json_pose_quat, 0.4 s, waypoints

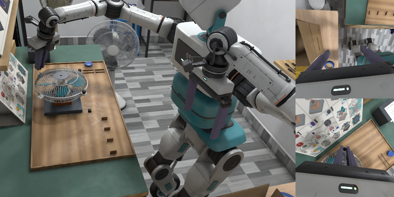R 630 -419 165, 18 -27 -95, -83 -55 0, 14. L 281 278 307, 0 0 -100, 0 -100 0, 128. Base. Camera 788 803 865, -42 -70 -58, -89 45 10
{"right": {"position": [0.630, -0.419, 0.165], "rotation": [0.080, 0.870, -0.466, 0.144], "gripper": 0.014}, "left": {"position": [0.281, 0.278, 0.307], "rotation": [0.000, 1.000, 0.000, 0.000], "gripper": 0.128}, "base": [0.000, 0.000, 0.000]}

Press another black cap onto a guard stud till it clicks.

{"right": {"position": [0.630, -0.419, 0.157], "rotation": [0.080, 0.869, -0.466, 0.145], "gripper": 0.000}, "left": {"position": [0.282, 0.278, 0.307]}}
